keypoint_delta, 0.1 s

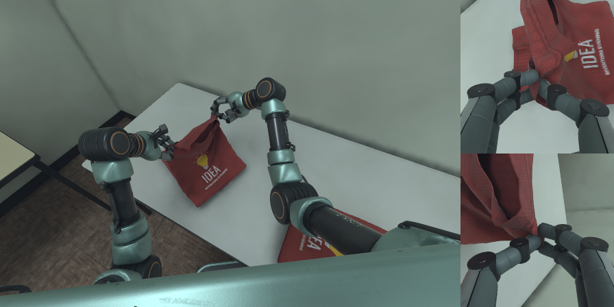R -51 478 529, -73 62 30, -47 -77 44, 0, tips 0 -4 141, 12 8 145, -12 7 144. L -202 481 370, 23 78 57, 56 38 -74, 0, tips 0 6 142, 12 -7 144, -12 -7 145. Base. Head -6 54. Camera 710, 0 81 58, 100 0 0

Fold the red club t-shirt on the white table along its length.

R500500500t500521487i500482491m500482491 L500500500t500478486i500517491m500519490 B500500500
